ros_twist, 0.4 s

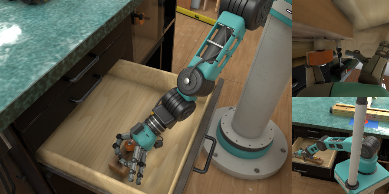R 750 242 611, 86 17 -48, -17 98 3, 19, tips 0 -18 108, 19 86 109, 0 17 109, -19 85 109. Camera 799 628 1223, -23 -67 -70, -94 34 -1

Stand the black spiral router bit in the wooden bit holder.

twist: {linear: {x: -0.039, y: -0.006, z: 0.050}, angular: {x: 0.00, y: 0.00, z: 0.00}}
gripper: {position: 0.043}
thumb: {thumb_x: 0.000, thumb_y: -0.030, thumb_z: 0.003}
index: {index_x: 0.000, index_y: 0.000, index_z: 0.000}
middle: {middle_x: 0.000, middle_y: 0.029, middle_z: 0.001}
ring: {ring_x: 0.000, ring_y: 0.003, ring_z: -0.001}
